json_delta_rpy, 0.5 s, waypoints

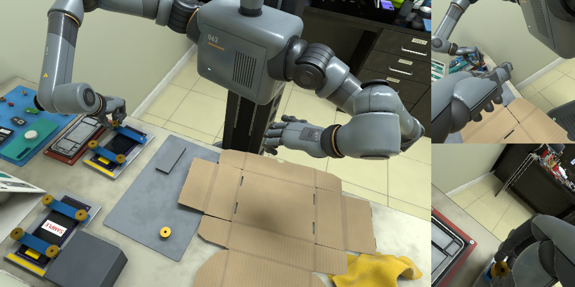R 427 -236 872, -1 0 -100, -96 -28 1, 18, tips 15 29 123, 25 64 124, 6 63 124, -14 43 56. L 297 288 1003, -20 -11 -97, -12 99 -9, 0, tips 67 -95 79, 27 -81 105, 6 -85 111, -16 -79 106. Camera 755 349 1516, -55 -33 -77, -57 82 5

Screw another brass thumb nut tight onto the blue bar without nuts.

{"right": {"position": {"x": -3.4, "y": -2.4, "z": -2.0}, "rotation": {"roll": -0.3, "pitch": -0.2, "yaw": -68.1}, "grip": 0.03, "thumb": {"thumb_x": 4.9, "thumb_y": 19.3, "thumb_z": -6.0}, "index": {"index_x": -0.9, "index_y": -9.0, "index_z": -2.0}, "middle": {"middle_x": 0.0, "middle_y": -7.5, "middle_z": -3.1}, "ring": {"ring_x": 0.2, "ring_y": 0.2, "ring_z": 0.0}}, "left": {"position": {"x": -0.6, "y": -0.5, "z": -0.2}, "rotation": {"roll": -0.1, "pitch": -0.1, "yaw": -0.1}, "thumb": {"thumb_x": -0.5, "thumb_y": -0.3, "thumb_z": -0.1}, "index": {"index_x": 0.4, "index_y": 0.5, "index_z": 0.4}, "middle": {"middle_x": 0.0, "middle_y": 0.2, "middle_z": -0.5}, "ring": {"ring_x": 0.0, "ring_y": 0.8, "ring_z": -0.2}}}
